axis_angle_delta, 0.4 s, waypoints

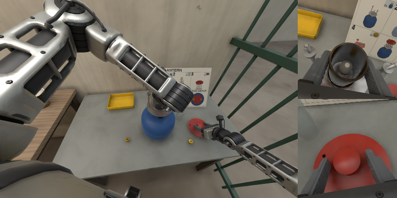R 533 -199 35, 64 41 -65, 54 -84 0, 62. L 454 69 298, 69 30 -66, 40 -92 0, 57. Base. Head 17 45. Camera 118 23 610, 68 20 -71, 29 -96 0

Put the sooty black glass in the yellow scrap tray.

right position: -0.9 -0.7 3.0; rotation: 0.04 0.04 1.00 0.5; gripper: 7.9
left position: 0.0 -0.1 3.0; gripper: 5.3
base: 0.0 0.0 0.0
head: -0.1 -0.1
